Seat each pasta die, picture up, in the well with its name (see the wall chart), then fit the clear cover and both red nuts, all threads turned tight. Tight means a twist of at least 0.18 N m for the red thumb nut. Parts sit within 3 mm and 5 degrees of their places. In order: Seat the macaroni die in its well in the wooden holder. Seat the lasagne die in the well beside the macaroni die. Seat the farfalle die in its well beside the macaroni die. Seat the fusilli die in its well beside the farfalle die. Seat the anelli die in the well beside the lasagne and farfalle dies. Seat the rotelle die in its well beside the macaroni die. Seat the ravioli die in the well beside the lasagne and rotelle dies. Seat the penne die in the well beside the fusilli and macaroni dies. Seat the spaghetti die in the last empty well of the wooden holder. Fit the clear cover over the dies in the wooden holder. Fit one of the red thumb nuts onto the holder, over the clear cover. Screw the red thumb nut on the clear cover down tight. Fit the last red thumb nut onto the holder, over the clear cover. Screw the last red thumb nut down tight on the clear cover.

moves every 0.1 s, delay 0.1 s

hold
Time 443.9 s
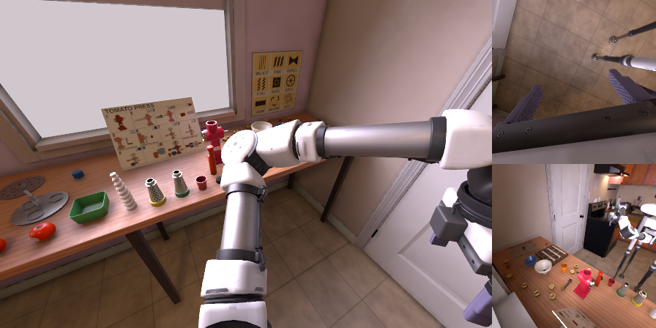C536 R586576277518597487458495409110e505554329 E490536

E508505
E525517
E541527
E542528
hold
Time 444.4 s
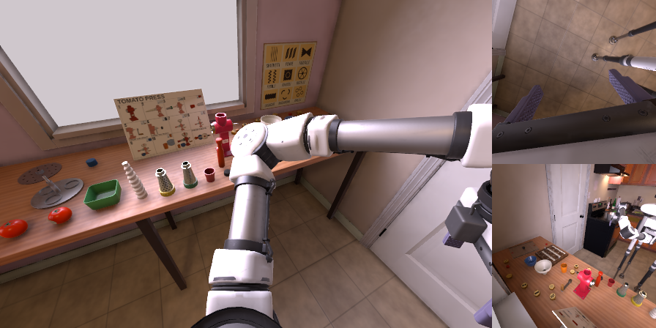C539 R590575271517597485451495413110e513553329 E494539

hold
hold
hold
hold
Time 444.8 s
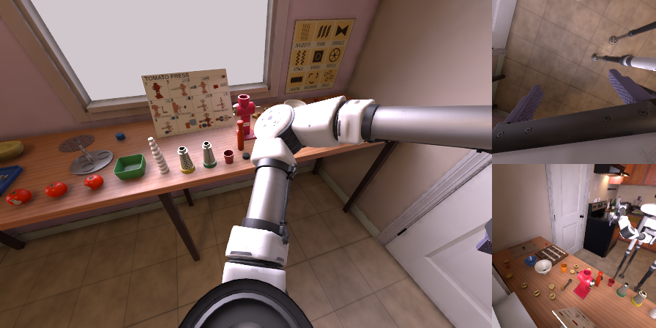C543 R594573263515597484443495418110e523551328 E500543

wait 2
R500498500
R500493500e500493500
R500484500e500484500
R500477500e500477500
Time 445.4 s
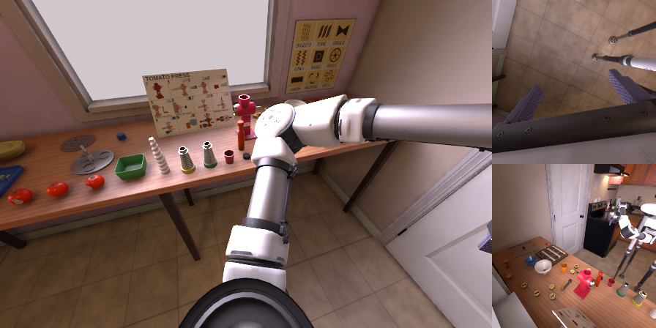C543 R594573263515597484443495418110e523552328 E500543

R500473500e500475499
R500475500e500477499
R500479500e500480500
R500480500e500480500
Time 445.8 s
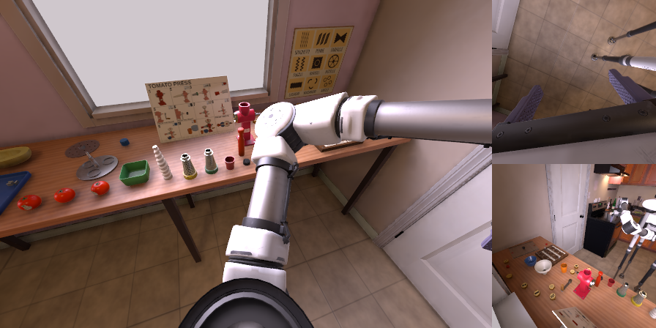C543 R594571263515597484443495418110e523551328 E500543

R500482500e500481500
R500487500e500484501
R500495500e499492502
hold
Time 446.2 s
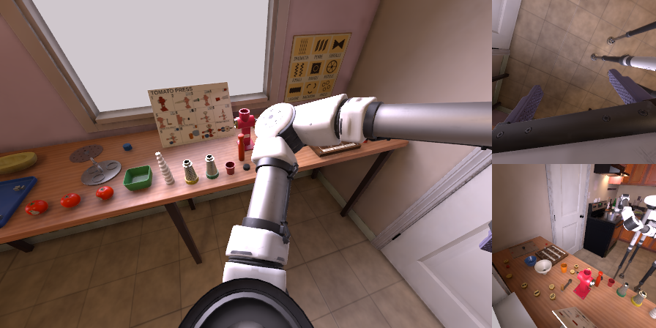C543 R594573263515597484443495418110e523552328 E500543

hold
hold
hold
hold
R500500502500499500500
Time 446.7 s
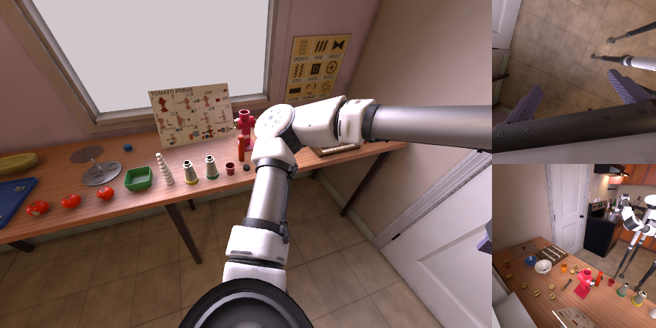C543 R594573263515597484443495418110e523551328 E500543

R500501506500497500500
R499502512501494499500
R498503518501491498500
R497504523501488498500
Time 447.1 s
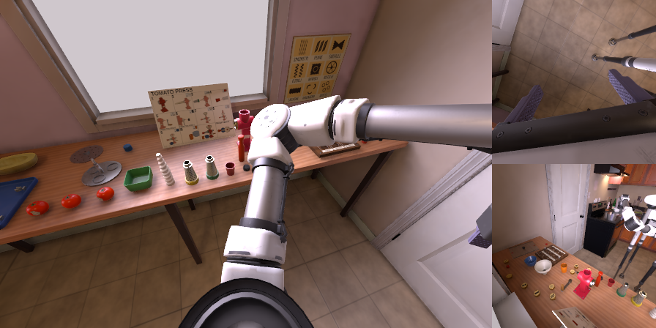C543 R594574267517597485448496415110e521551329 E500543

R496505529501486498500e472498503
R494506534502484498500e467497502
R491506538502481498500e463498501
R488507543502479497500e460499499
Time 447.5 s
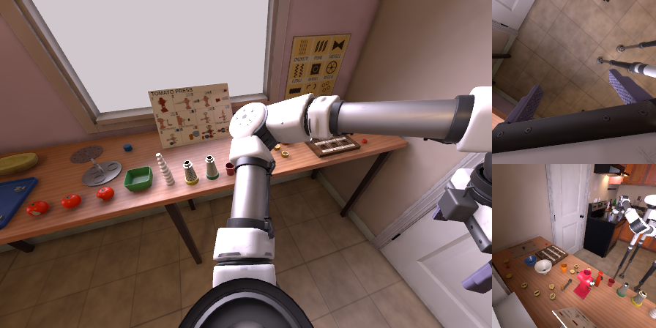C543 R592576279523597491467499406110e509551330 E500543

R484507547503477496500e454499497
R480507549503476496500e451500495
R475507550503474496500e449499491
R470507552503473496500e447498487
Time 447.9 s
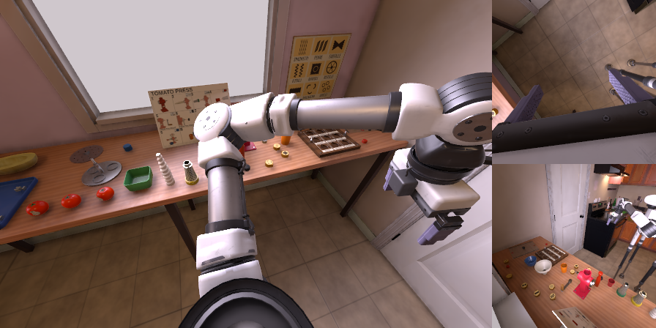C543 R585579299529596503501503400110e491551329 E500543

R465508552504473496500e446499483
R460508552504472496500e446498478
R455507550504471495500e445499473
R451506547504471495500e447498469
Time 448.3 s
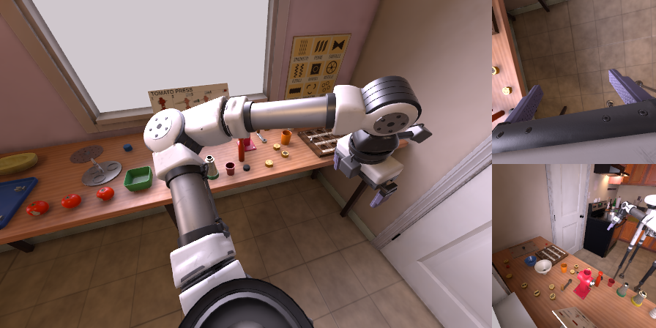C543 R570583321530593520540507409110e468551322 E500543

R447507543505472495500e449499465
R444507539505473496500e454499463
R442506534505473496500e457499460
R442505529505474496500e461498458
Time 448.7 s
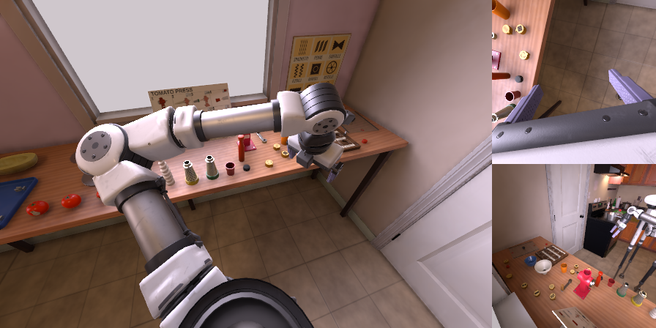C543 R547585338525589537574507433110e447551308 E500543

R441505524505475496500e465499456
R442504520505477496500e469499456
R444504515504478496500e474499457
R448504510504480497500e478498458
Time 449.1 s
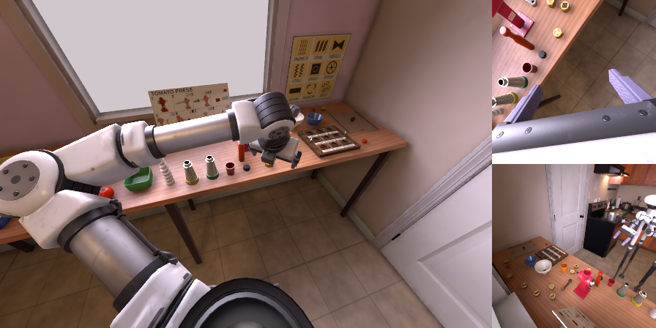C543 R523587348515585550593505463110e432551290 E500543

R451503507504481497500e482499460
R455502504504483498500e485499463
R460502502504485498500e488498466
R465502500504487498500e491499470
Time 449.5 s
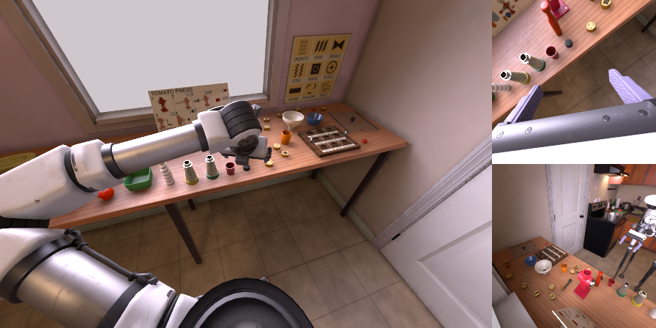C543 R503588351504582558599503489110e424550273 E500543

R471502499503490498500e493499473
R476502498502492499500
R482501499501494500500
R489501499501496500500
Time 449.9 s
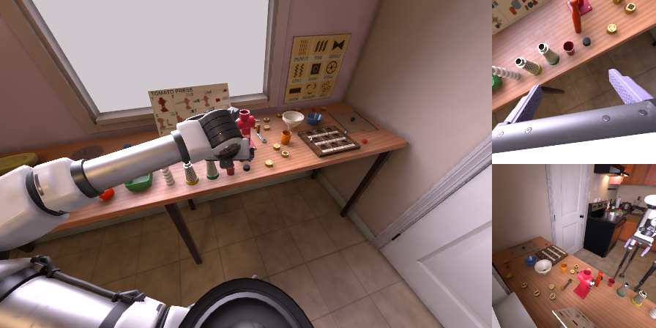C543 R491589350498579561600500503110e420550261 E500543

R495500499
R499500500500499500500
R500500500
hold
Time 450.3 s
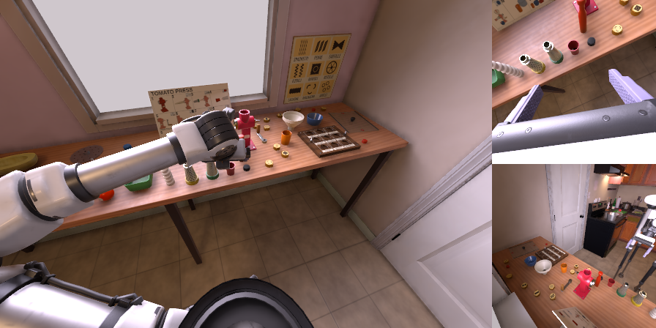C543 R489589350496579561600500506110e420551259 E500543

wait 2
B501498500
B503495501
B505492502
B506490503
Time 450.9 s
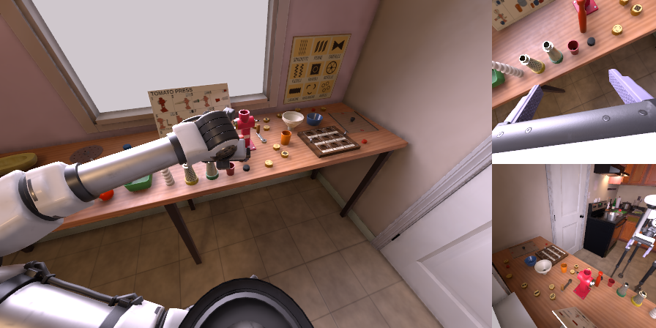C543 R489589350496579561600500506110e420551259 E500543

B508488503
B509485503
B511483504
B513480505
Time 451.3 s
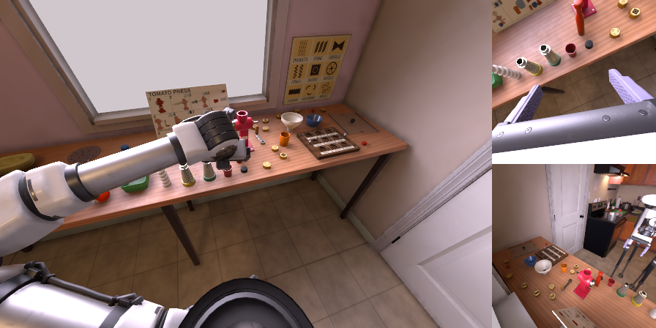C543 R489589350496579561600500506110e420551259 E500543

B514478505
B515475505
B517473506
B519471507
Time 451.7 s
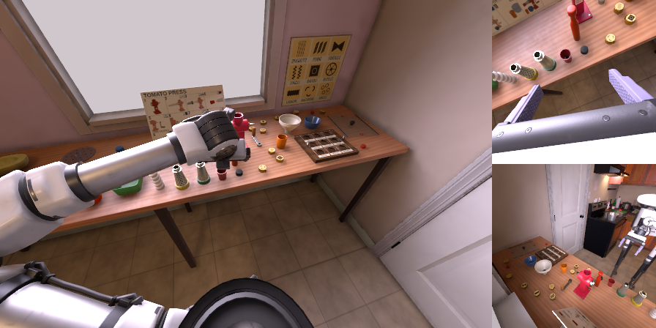C543 R489590350496579561600500506110e420551259 E500543

B520470508
B521468508
B522465508
B523463508
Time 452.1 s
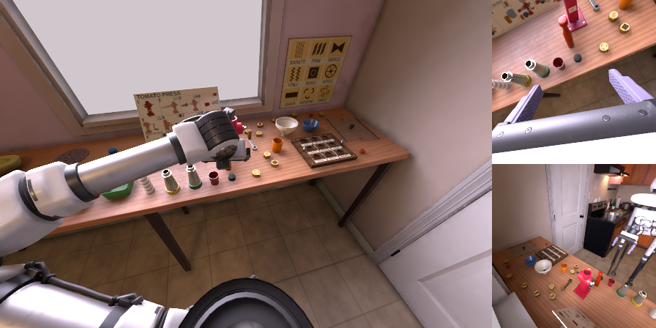C543 R489590350496579561600500506110e420551259 E500543

B524462509
B525461509
B526459510
B527458510
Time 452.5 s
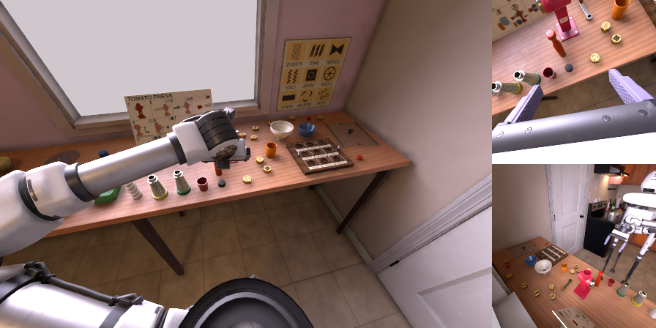C543 R489589350496579561600500506110e420551259 E500543

B527457510
B528456510
B529454511
B530454511
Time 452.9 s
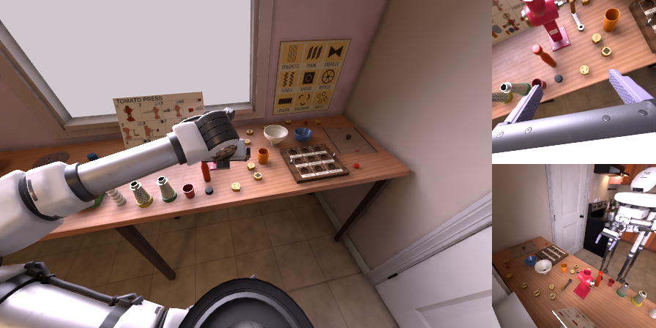C543 R489589350496579561600500506110e420550259 E500543

B530453511
B530453511
B530453511
B530453511
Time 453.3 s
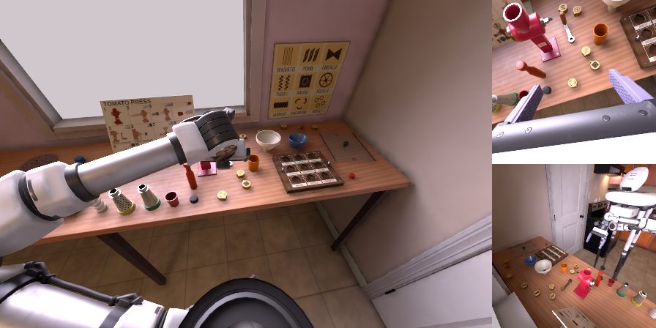C543 R489590350496579561600500506110e420550259 E500543

B530452511
B530452511
B530453511
B530453511
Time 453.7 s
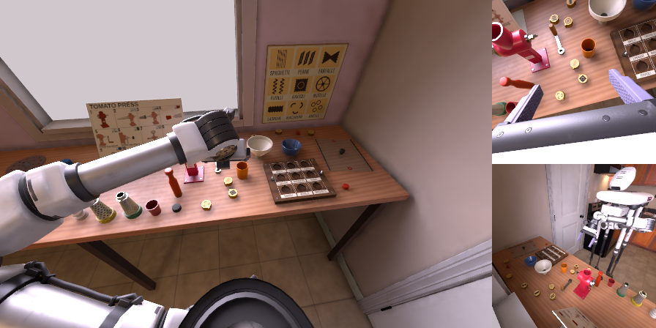C543 R489589350496579561600500506110e420550259 E500543

B530454511
B529454511
B529455510
B528456510
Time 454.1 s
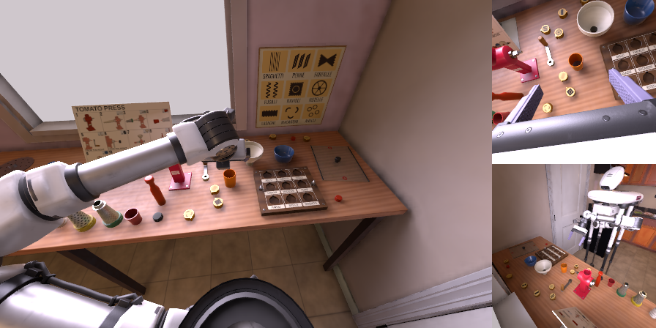C543 R489590350496579561600500506110e420550259 E500543

B527457510
B526458510
B526460509
B525461509
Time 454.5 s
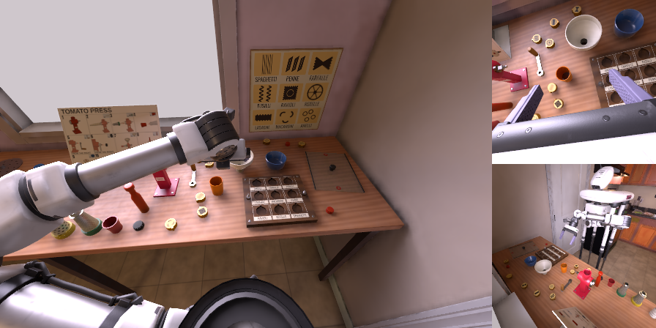C543 R489590350496579561600500506110e420550259 E500543

B524463509
B523464509
B521466508
B520468507
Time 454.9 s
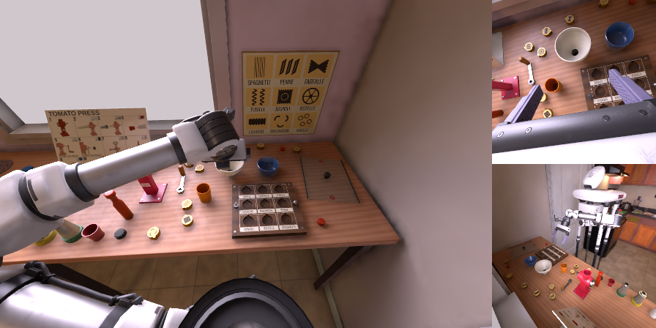C543 R489589350496579561600500506110e420550259 E500543

B519470507
B518472507
B516475506
B515477505
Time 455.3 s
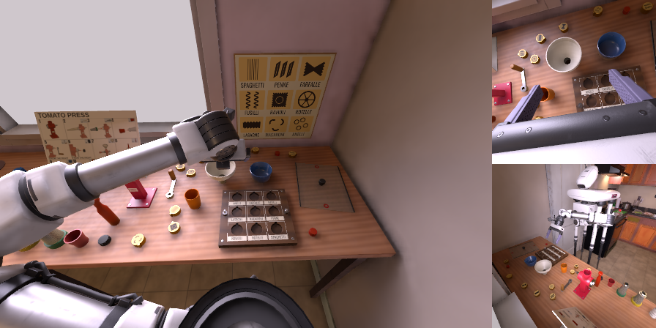C543 R489590350496579561600500506110e420550259 E500543

B513479505
B512481505
B510483504
B509486503
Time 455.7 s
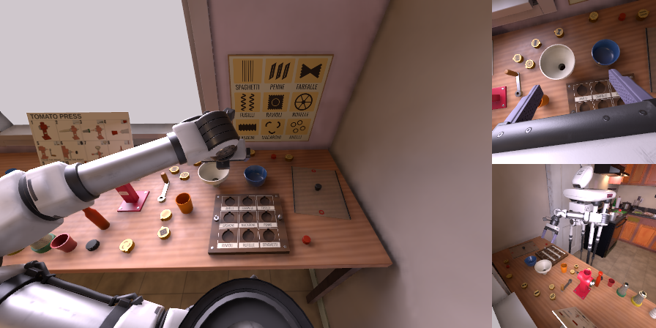C543 R489590350496579561600500506110e420550259 E500543

B507489502
B506492502
B504494501
B502496501
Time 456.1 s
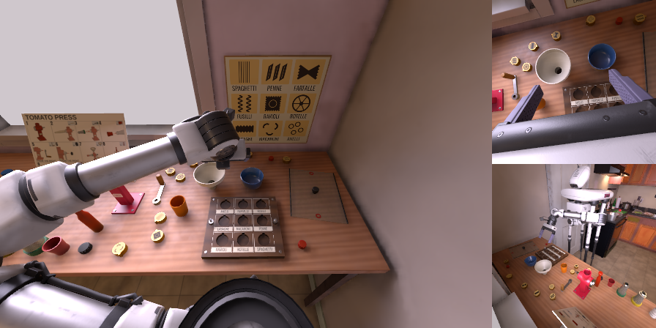C543 R489590350496579561600500506110e420550259 E500543

hold
hold
hold
hold
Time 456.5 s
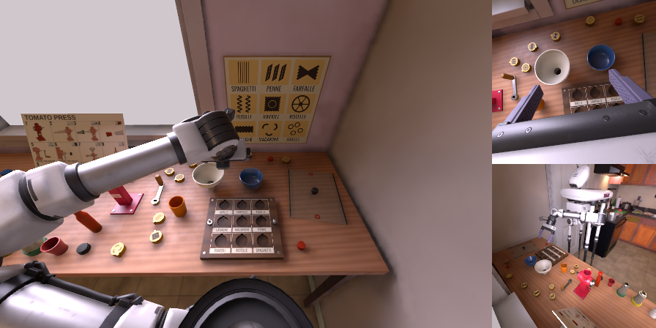C543 R489589350496579561600500506110e420550259 E500543

hold
R489505495500493500500
R475511489500485500500
R461516482500476500500
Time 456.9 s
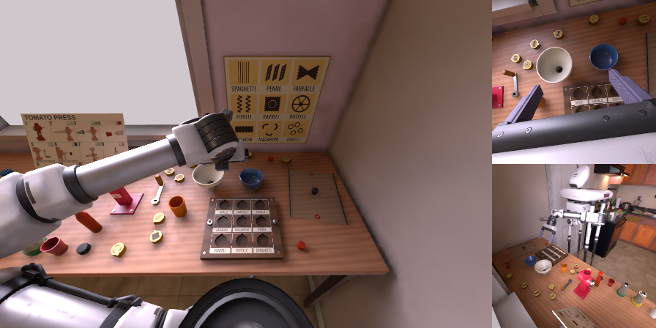C543 R486591349492579561599500513110e420550258 E500543

R453520478500471500460
R448523475500468500460
R447524474499468500460
R448523473499468500500
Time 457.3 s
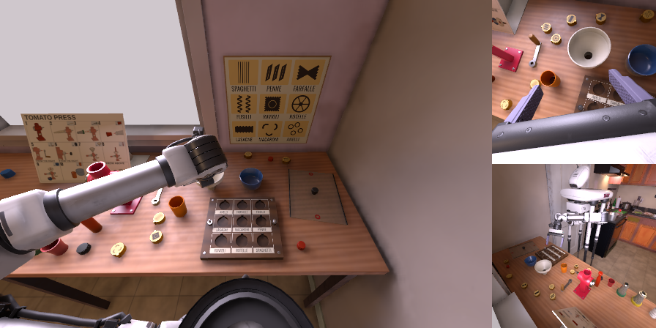C543 R466600340469579553586500552105e419550248 E500543

R449524473499468500464
R449524473499468501500
R449524473499468501500
R449524473500468500500
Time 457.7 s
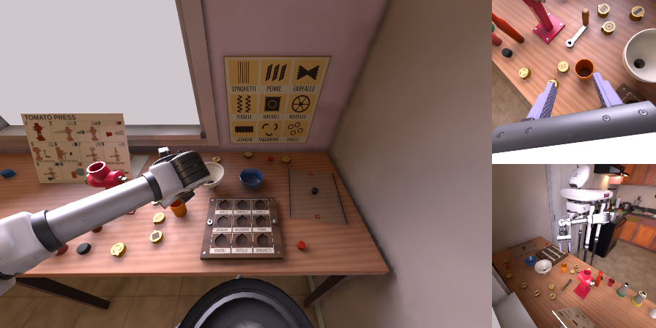C543 R445610328449580532554500584061e419551241 E500543

R450524473500468500500
R450524474500468500500
R451525474499468500500
R451526474499468500500
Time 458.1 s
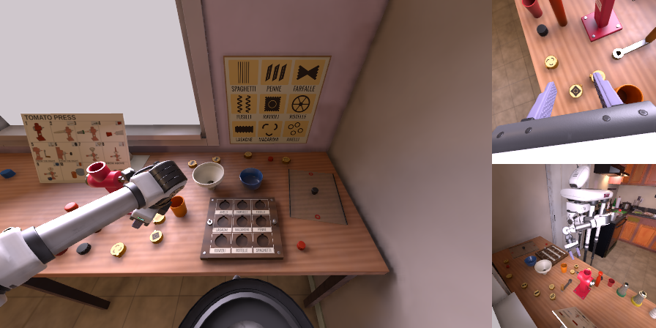C543 R424620317440580506510500600061e418555236 E500543

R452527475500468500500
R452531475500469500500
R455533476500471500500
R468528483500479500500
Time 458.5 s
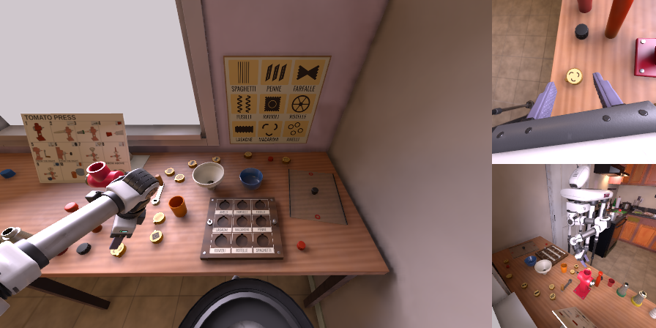C543 R403632307445581479464500593061e416562234 E500543

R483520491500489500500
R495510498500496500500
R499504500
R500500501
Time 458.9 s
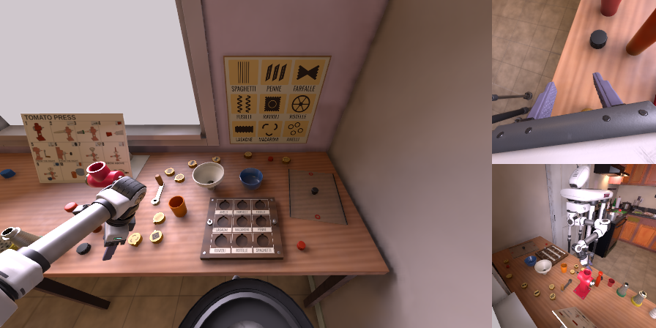C543 R397640303449581470450501587061e415568234 E500543

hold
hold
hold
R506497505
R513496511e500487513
